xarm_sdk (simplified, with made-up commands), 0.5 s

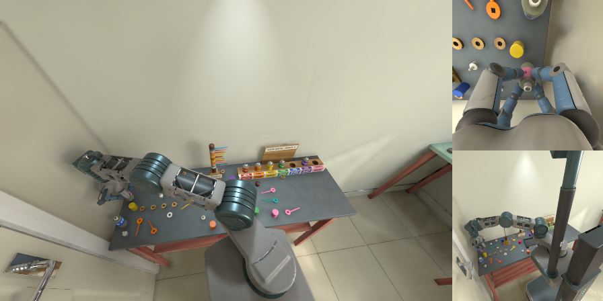R 493 536 83, 9 0 -100, 77 63 6, 27, tips 0 -23 157, 23 0 157, 0 23 157, -23 0 157. Base. Camera 18 145 788, 66 -16 -73, -23 -97 0
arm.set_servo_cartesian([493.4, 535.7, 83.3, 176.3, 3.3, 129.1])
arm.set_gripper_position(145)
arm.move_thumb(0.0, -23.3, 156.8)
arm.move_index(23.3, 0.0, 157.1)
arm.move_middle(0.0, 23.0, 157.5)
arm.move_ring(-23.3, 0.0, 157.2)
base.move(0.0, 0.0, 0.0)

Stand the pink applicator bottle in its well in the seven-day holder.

arm.set_servo_cartesian([457.2, 463.2, 135.0, 176.4, 3.4, 129.2])
arm.set_gripper_position(66)
arm.move_thumb(0.0, -15.1, 153.3)
arm.move_index(10.2, 0.0, 151.3)
arm.move_middle(0.0, 9.2, 151.5)
arm.move_ring(-9.6, 0.0, 151.1)
